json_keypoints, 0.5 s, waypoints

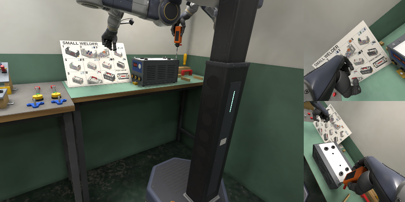R 370 -127 1162, 0 -1 -100, 90 43 -1, 36, tips 15 21 124, 22 72 125, 4 72 125, -13 72 121, -28 69 109. L 467 305 1037, 0 0 -100, -100 -1 0, 16, tips 17 -25 106, 17 -69 107, 7 -43 74, -10 -41 66, -21 -39 60. Base. Camera -550 689 1104, 78 -53 -34, -55 -83 5
{"right": {"points": [370.7, -125.2, 1281.9, 345.2, -138.7, 1162.1, 395.5, -114.5, 1161.7], "thumb": [15.2, 21.1, 124.3], "index": [21.6, 71.7, 125.3], "middle": [4.1, 72.1, 125.3], "ring": [-12.7, 71.9, 121.4], "little": [-28.0, 68.7, 109.2]}, "left": {"points": [467.0, 305.2, 1156.8, 449.2, 305.4, 1036.8, 485.1, 305.6, 1036.8], "thumb": [17.1, -25.1, 106.3], "index": [17.1, -68.8, 107.4], "middle": [6.5, -43.2, 73.8], "ring": [-9.9, -40.5, 65.7], "little": [-21.2, -38.7, 59.9]}, "base": [0.0, 0.0, 0.000]}

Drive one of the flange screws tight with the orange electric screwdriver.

{"right": {"points": [371.0, -124.4, 1282.4, 352.3, -135.1, 1162.6, 389.1, -117.4, 1162.2], "thumb": [16.7, 54.0, 113.3], "index": [20.1, 53.2, 120.2], "middle": [4.1, 61.6, 122.1], "ring": [-12.0, 66.6, 120.7], "little": [-27.9, 69.0, 109.1]}, "left": {"points": [467.3, 305.0, 1156.9, 449.5, 305.2, 1036.8, 485.5, 305.4, 1036.9], "thumb": [17.0, -25.1, 106.3], "index": [16.9, -68.9, 107.3], "middle": [6.5, -43.5, 73.6], "ring": [-10.0, -40.7, 65.1], "little": [-20.9, -38.6, 59.8]}, "base": [0.0, -0.1, 0.000]}
